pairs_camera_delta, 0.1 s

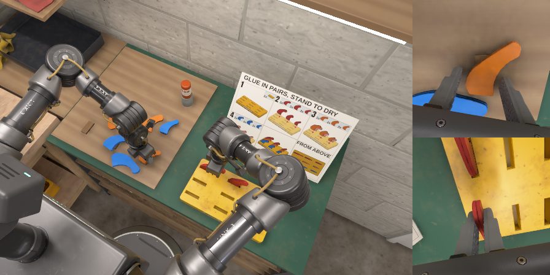R 44 114 1082, -1 44 90, -47 79 -40, 9. L -240 72 1170, -1 44 90, 75 60 -29, 52. Base. Camera 1116, 1 -44 -90

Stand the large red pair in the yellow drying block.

R: position x=+0 y=+0 z=+1 rotation rx=+0.0 ry=+0.1 rz=+0.0 grip=+19 | L: position x=+0 y=+0 z=+0 grip=-17 | base forward=+0 left=+0 turn_left=+0.0
